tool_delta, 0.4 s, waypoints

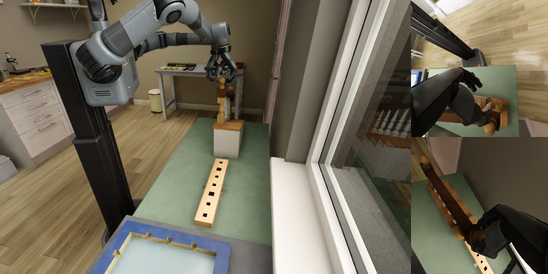R 78 275 1020, -42 90 -10, 89 43 12, 29, tips 15 24 123, 25 67 124, 6 71 125, -14 43 57. L 66 340 1390, 46 88 12, 79 -47 40, 63, tips 17 -7 123, 27 -86 124, 6 -87 124, -13 -40 67. Base. Camera 703, -1 50 86, 100 2 0

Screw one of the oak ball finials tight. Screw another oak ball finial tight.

R499499502505498501502t499498500i500501500m500501500r500500500 L500500500500500500499t500500500i500500500m500500500r500500500 B500500500
